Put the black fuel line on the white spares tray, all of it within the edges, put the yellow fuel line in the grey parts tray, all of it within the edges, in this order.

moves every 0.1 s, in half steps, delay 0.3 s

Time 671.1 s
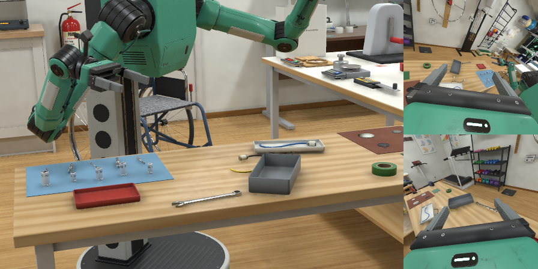C515 R457570648586523455454499411110e376614738 L579523752462521410409476533110e579569872

R497462501e500462500 L499462502e500462500
R497460501e499462497 L499460502e501462498
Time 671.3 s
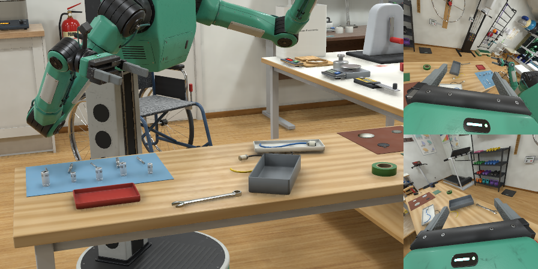C515 R457566649586524455454499411110e376612738 L579519752462521410409476533110e579567872

R499460502e501462498 L499460502e500464500
R499464502e502462504 L499464502e497464501
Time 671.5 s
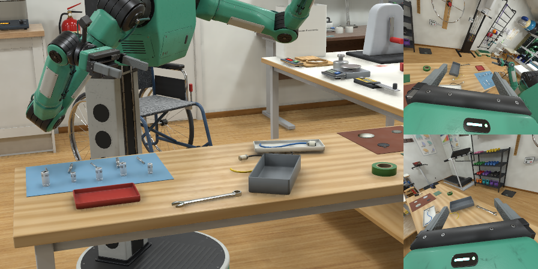C515 R457561648586523455454499411110e376606738 L579514752462521410409476533110e579560872

R499474502e506466510 L496474502e496470502
R499486502e505482507 L496486502
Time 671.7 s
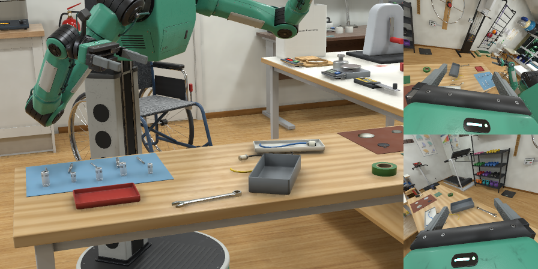C515 R457558648586523455454499411110e376603738 L579511752462521410409476533110e579558872

hold
hold
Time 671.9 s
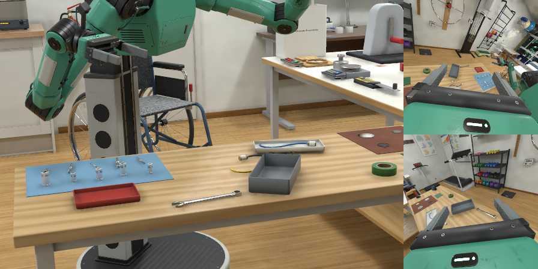C515 R457554648586524455454499411110e376599739 L579507752462521410409476533110e579554872

hold
hold
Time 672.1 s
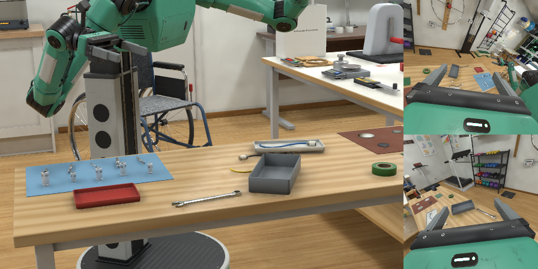C515 R457554648586523455454499411110e377597740 L579507753462521410409476533110e579552873

R517516510500492504494
R537536519500484512485
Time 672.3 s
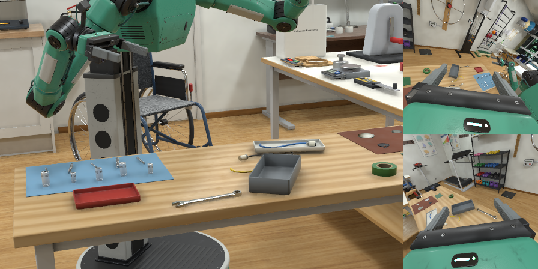C515 R457554648586523455454499411110e377597740 L579507752462521410409476533110e579552873

R555552524500478516500
R564562529501474519491
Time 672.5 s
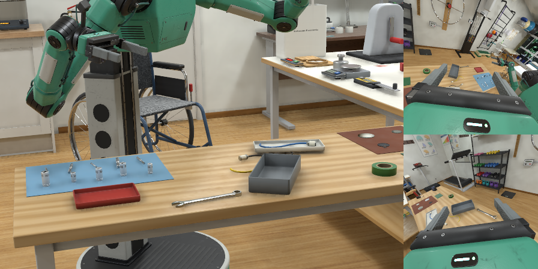C515 R459555649587525457456499410104e377597739 L579506753462521410409476533110e579552873

R567566531501472519500
R567568531500470521491
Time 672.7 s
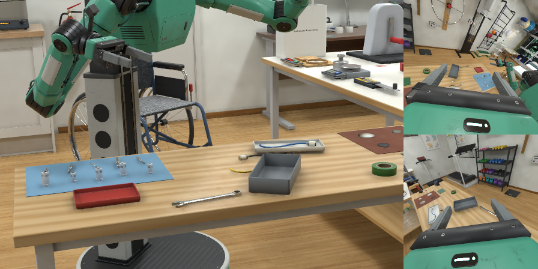C515 R463559651588529462461497408095e376597739 L579506753462521410409476533110e579552873

R566568533500470521500
R566566533502472522491
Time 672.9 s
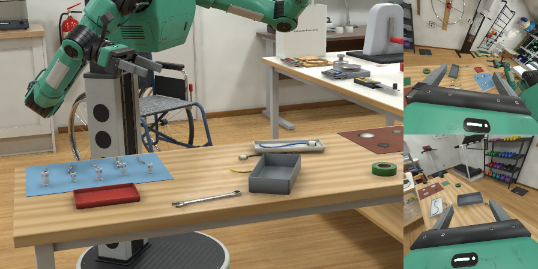C515 R471567654589535471472495404086e376596736 L579506752462521410409476533110e579552873

R566566533502472522500
R566566533501472519491
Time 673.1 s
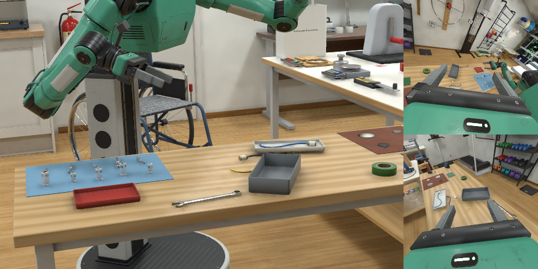C515 R479575657589542482483493402077e376596731 L579506752462521410409476533110e579552873

R565566532501472519500
R565564532500470521491
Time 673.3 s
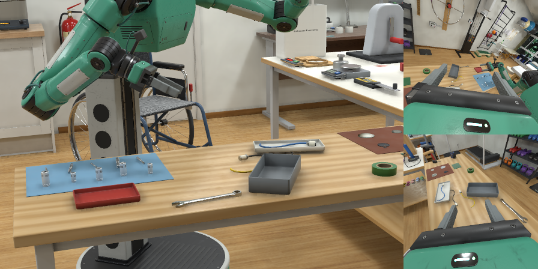C515 R487582661587549491495492400068e377595725 L579506752462521410409476533110e579552873

R563564531500470521500
R563566531502472522491
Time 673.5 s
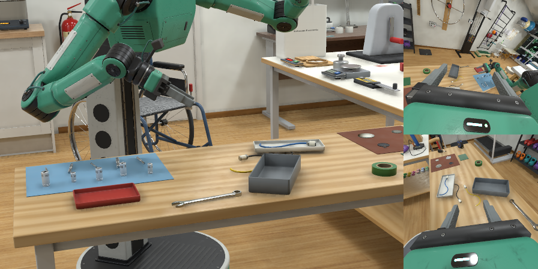C515 R494590664583555501506492400059e379595718 L579506752462521410409476533110e579552873

R563564531503472520500
R561560530501474519495e565504434
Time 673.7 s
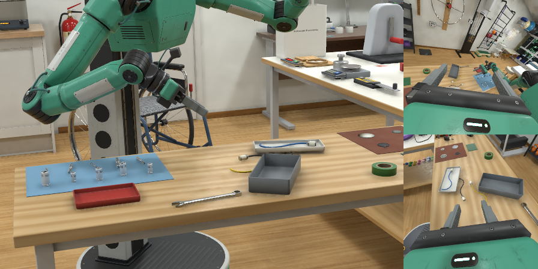C515 R502597668578562510518493402050e382595710 L579506752462521410409476533110e579552873

R548550525500478516500
R534534517500484512500
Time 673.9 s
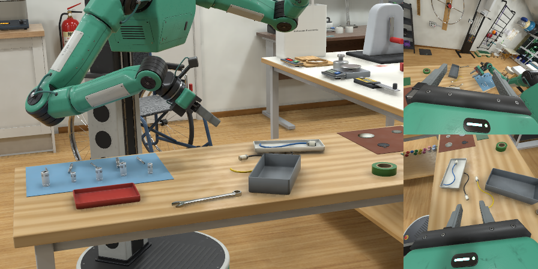C515 R511607672569569521532497405041e390594697 L579506752462521410409476533110e579552873

R517516510500492504500
hold
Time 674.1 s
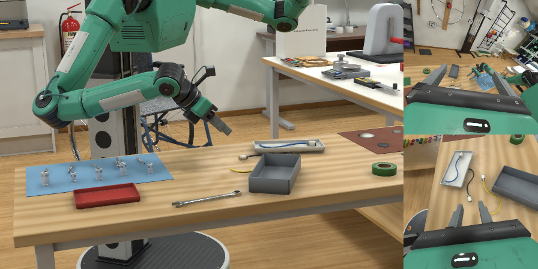C515 R516612674564573525538498408036e394594693 L579506752462521410409476533110e579552873

R498498503500500500500
hold
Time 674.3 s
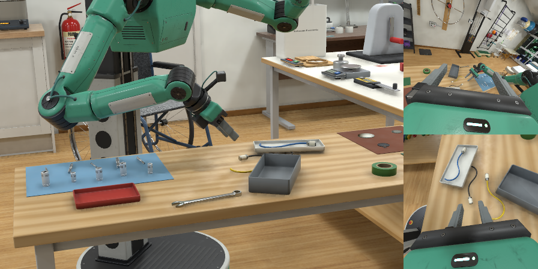C515 R519615675560575529543500410036e398594689 L579506752462521410409476533110e579552873

R501500503500498500500
R511514509500496500500
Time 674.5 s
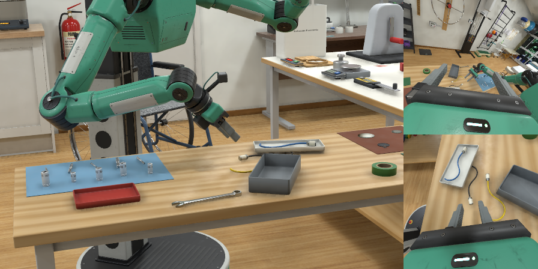C515 R519616675560575529544500410036e399595689 L579506752462521410409476533110e579552873

R521532516500494500500
R528542520500494500500
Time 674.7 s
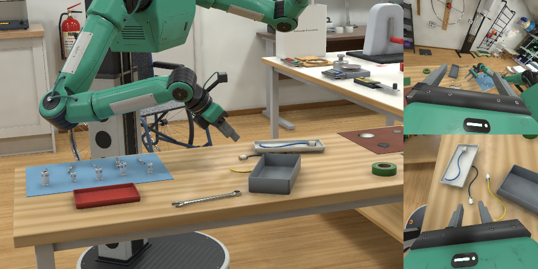C515 R519616676559575529544500410036e400595689 L579506752462521410409476533110e579552873

R528542520500494500500
R521536516500494500500
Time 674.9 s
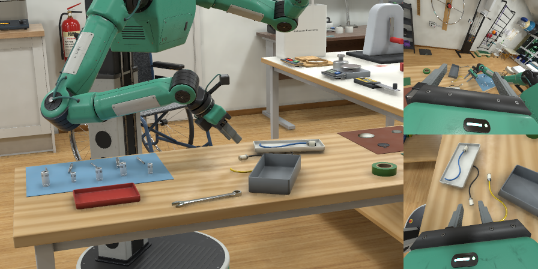C515 R521618677559575530546500411036e400595688 L579506752462521410409476533110e579552873

R513528510 L498498503
R509524508e514514512
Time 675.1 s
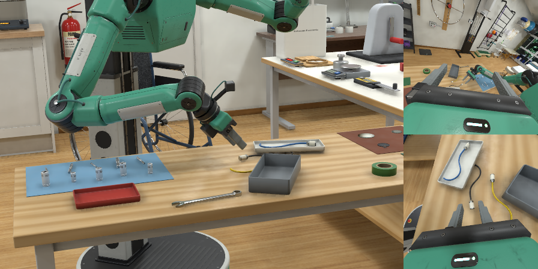C515 R524623679558575532548500412036e403597689 L579506752462521410409476533110e579552873

R508520507
R503512506
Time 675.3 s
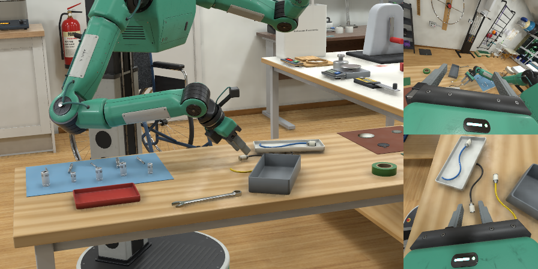C515 R527628680557575533550501413036e406598690 L579506752462521410409476533110e579552873

hold
hold
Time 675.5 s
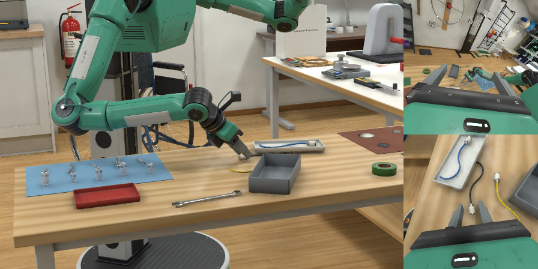C515 R528630681557575533550501413036e407599691 L579506752462521410409476533110e579552873

hold
hold
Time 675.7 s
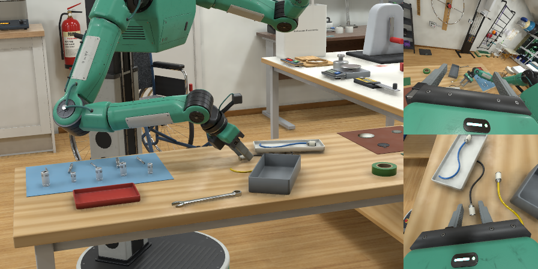C515 R528631681557575533550500413036e408600691 L579506753462521410409476533110e579552873

hold
R497496501
R497494501
R499496502
hold
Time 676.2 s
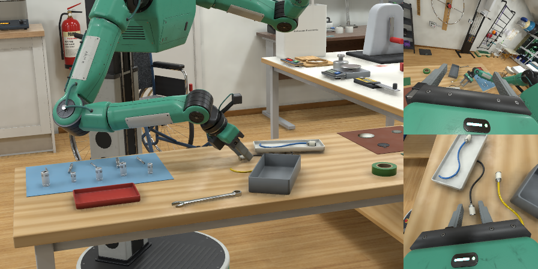C515 R528631681557575533550500413036e407600691 L579506753462521410409476533110e579552873

hold
R499498502500500500464
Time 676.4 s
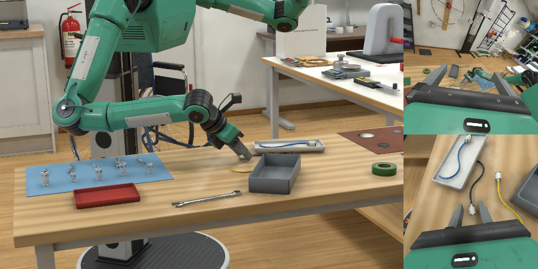C515 R528631681557575533550500413036e407600691 L579506752462521410409476533110e579552873

hold
hold
hold
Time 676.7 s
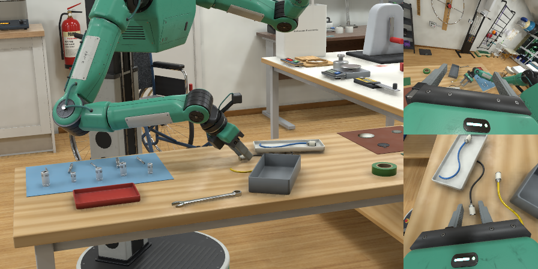C515 R528631681557575533550500413036e407600691 L579506752462521410409476533110e579552873

R499494502
R506476501
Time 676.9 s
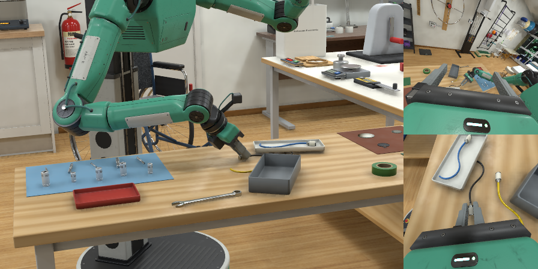C515 R528631681557575533550501413013e407600691 L579506752462521410409476533110e579552873

R512454502
R514442503
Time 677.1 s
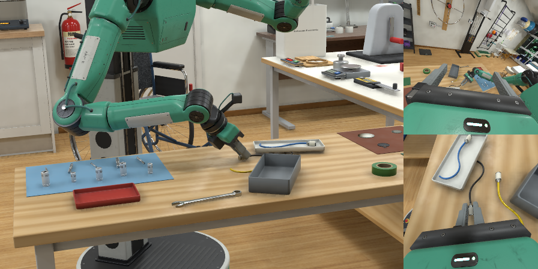C515 R528631681557575533550501413013e407600691 L579506752462521410409476533110e579552873

R517440503e528496479
R521440503e532498479
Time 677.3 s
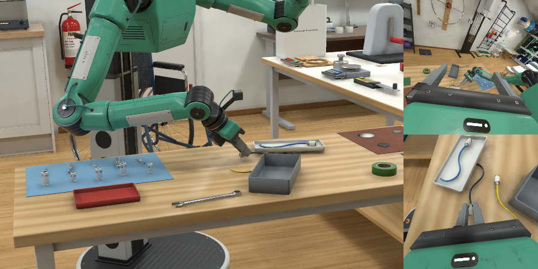C515 R529627681557575533550501413013e408600690 L579506752462521410409476533110e579552873

R524440502e536494477
R530446503e543494476
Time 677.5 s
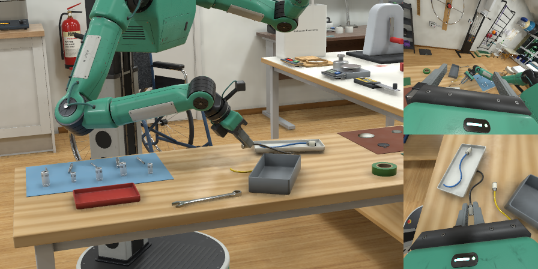C515 R531621681557575533550500413013e410599688 L579506752462521410409476533110e579552873

R538452506e552498477
R543456506e559498478
